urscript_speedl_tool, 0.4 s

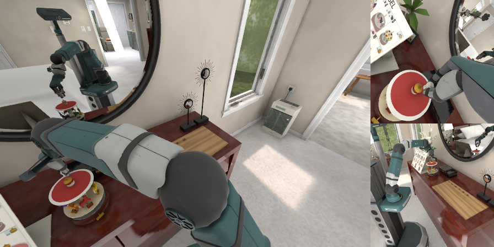R -423 424 279, 0 100 0, -92 0 40, 2, tips 15 34 124, 17 56 126, 6 45 63. Base. Camera 675, 0 60 80, 100 0 0

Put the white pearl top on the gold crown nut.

speedl(in_tool([0.006, 0.006, 0.007, 0.00, 0.00, 0.00]), a=5)
rq_move(255)
set_thumb([0.000, -0.011, 0.003])
set_index([-0.003, 0.010, 0.003])
set_middle([0.000, -0.002, 0.008])
set_base([0.000, 0.000, 0.000])
